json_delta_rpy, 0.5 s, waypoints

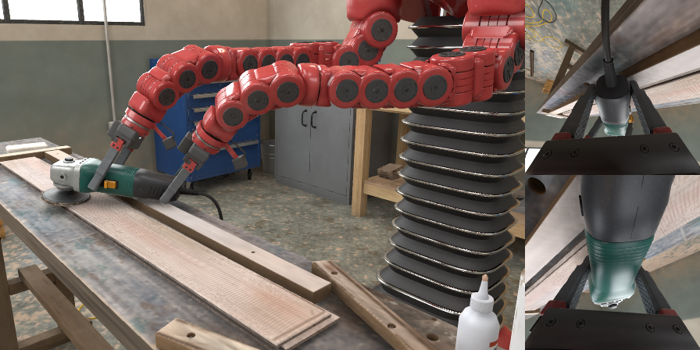R 848 -321 58, 52 -21 -82, 66 71 24, 64. L 740 -219 43, 33 -53 -78, 71 69 -16, 56. Camera 1233 645 355, -63 -72 -27, -75 66 0

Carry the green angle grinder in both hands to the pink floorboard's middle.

{"right": {"position": {"x": 0.2, "y": -1.3, "z": 2.7}, "rotation": {"roll": -0.6, "pitch": -0.6, "yaw": 0.9}, "grip": 0.70}, "left": {"position": {"x": -0.1, "y": 1.5, "z": -1.6}, "rotation": {"roll": -0.3, "pitch": -0.3, "yaw": 0.0}, "grip": 0.57}}
